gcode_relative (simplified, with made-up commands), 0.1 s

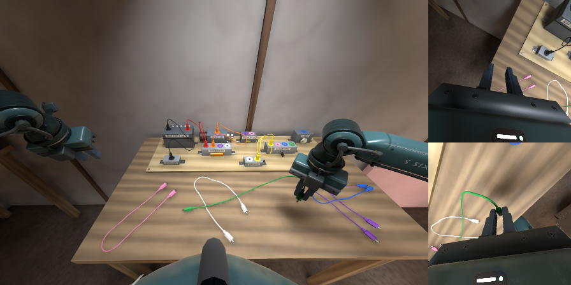R 356 -262 132, 0 1 -100, -64 -77 -1, 13. L 438 382 210, 41 10 -90, 26 -97 1, 26. Base. Head 0 38. Camera 116 0 514, 79 0 -62, 0 -100 0

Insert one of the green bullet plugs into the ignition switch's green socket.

T1 G91 G1 X11.4 Y-20.3 Z3.8 A-1.9 B-1.9 C1.5 S0.0
